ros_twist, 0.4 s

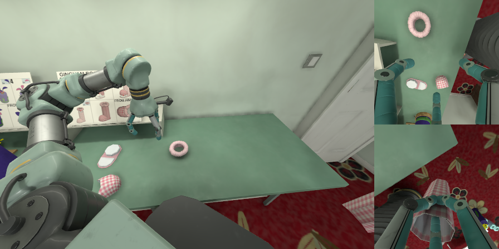R 540 -411 240, 15 -5 -99, -42 -91 -2, 0, tips 0 -6 145, 3 4 145, -9 2 146. L 348 357 290, 0 0 -100, -26 -96 0, 100, tips 0 58 147, 50 -29 147, -50 -29 146. Base. Head 30 40. Camera 100 40 631, 66 38 -65, 50 -87 0

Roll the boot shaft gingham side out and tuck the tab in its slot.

right_twist: {linear: {x: -0.001, y: 0.000, z: 0.000}, angular: {x: 0.00, y: 0.00, z: 0.00}}
right_gripper: {position: 0.022}
right_thumb: {thumb_x: 0.000, thumb_y: 0.000, thumb_z: 0.000}
right_index: {index_x: 0.000, index_y: 0.000, index_z: 0.000}
right_middle: {middle_x: 0.000, middle_y: 0.000, middle_z: 0.000}
left_twist: {linear: {x: -0.001, y: 0.000, z: 0.000}, angular: {x: 0.00, y: 0.00, z: 0.00}}
left_gripper: {position: 0.100}
left_thumb: {thumb_x: 0.000, thumb_y: 0.000, thumb_z: 0.000}
left_index: {index_x: 0.000, index_y: 0.000, index_z: 0.000}
left_middle: {middle_x: 0.000, middle_y: 0.000, middle_z: 0.000}
cmd_vel: {linear: {x: -0.021, y: 0.129}, angular: {z: 0.398}}
head: {pan: 0.00, tilt: 0.00}
